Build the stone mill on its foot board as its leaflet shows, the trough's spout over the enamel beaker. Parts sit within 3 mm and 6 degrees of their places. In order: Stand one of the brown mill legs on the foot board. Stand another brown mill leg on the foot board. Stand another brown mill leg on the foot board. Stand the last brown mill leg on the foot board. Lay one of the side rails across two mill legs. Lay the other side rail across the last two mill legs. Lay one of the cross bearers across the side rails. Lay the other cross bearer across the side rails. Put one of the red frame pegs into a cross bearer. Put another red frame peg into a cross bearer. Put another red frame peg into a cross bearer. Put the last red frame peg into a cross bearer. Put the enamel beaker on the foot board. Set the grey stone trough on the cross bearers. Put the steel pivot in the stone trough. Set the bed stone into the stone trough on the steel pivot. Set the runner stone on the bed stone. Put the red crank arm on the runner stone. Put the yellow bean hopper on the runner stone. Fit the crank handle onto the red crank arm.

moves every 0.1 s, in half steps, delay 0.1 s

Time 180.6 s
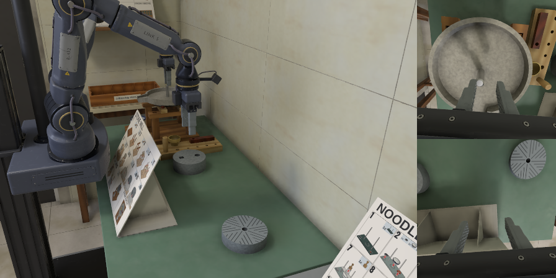C524 R486604500500600500534500406060e419509481 L454614667500600499534499406030e382528650

L533522410500498500491
L532534407500498500500
L532536407500498500496
L534534408500498500500e547514489
L534534408500498500496e549516488
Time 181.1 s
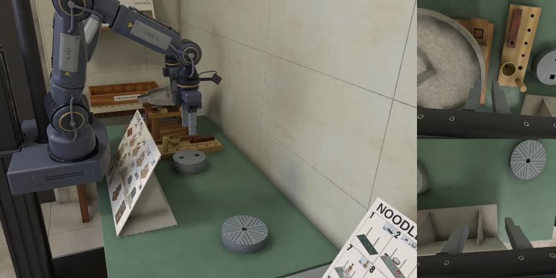C524 R486604500500600500534500406060e419509482 L463621643499600500536500407016e391527645

L534534408501498498500e552516481
L532534407501498498497
L532534407498496499500
L533532410
L534534408500498500500
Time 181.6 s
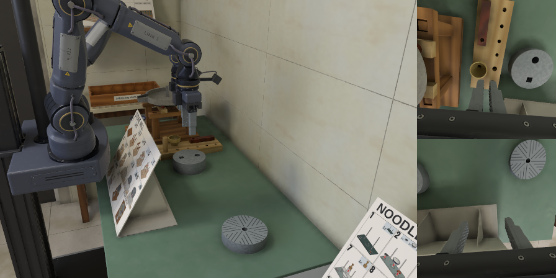C524 R486604500500600500534500406060e419509481 L472631618500600500538500408008e405532639

L534534408500498500492
L533532410
L531532409501498498500e557532455
L532534407501498498500
L534534408499498497500
